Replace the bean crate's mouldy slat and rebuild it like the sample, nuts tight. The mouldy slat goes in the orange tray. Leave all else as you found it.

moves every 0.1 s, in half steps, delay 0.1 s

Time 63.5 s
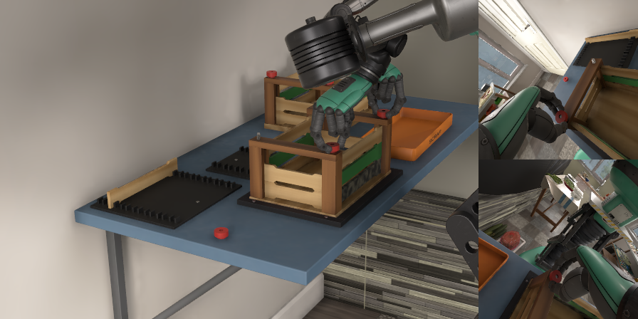C520 R570624669500600500585500447019t517529624i524563625m505564625r490543556l478542551e616542706 L537625615500600500589500546020t516472624i524436625m506438625r490457556l478459551e526565551

R498500499501558498500t500498500i499502500m500502500 L500500500500558500500t500502500i499498500m500498500e490466464
R498500499503592500500t500495500i499505500m500505500r500500501l500500501 L500500500500592500500t500504500i500495500m500494500r500501501l500500501
R501498498502610501500t499493500i500508500m501507500r500500503l500499504e585496538 L500498500500610500500t500507500i500493500m500491500r500502503l500500503e498444413
R503498500500612500500i500508500m501505500r500499504l500499503 L503498500500614500500t500505500i501495500m500493500r500501503l500501503
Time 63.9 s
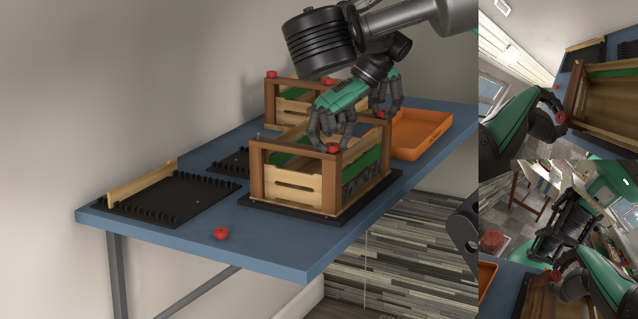C520 R570624669500600500566500425024t517527624i523566625m505566625r490543556l478542551e624542710 L537625615500600500598500518025t515474624i522434625m506435625r490457556l478459551e524559544

R502498501500612500500t499497500i501504500r500498507l501498505e595490528 L504498498500614500500t500502500r500502506l501502505e520452393
R500500500500612500500t499499500i501500500r500499504l500499503 L503500497500612500500r500500504l501502504
R501498498500606500500r500501504l500500503e582482513 L500500497500606500500r500501503l500500503e528458417
R503500500500596500500r500500502l500500502 L498500499501598498500r500500502l500500502
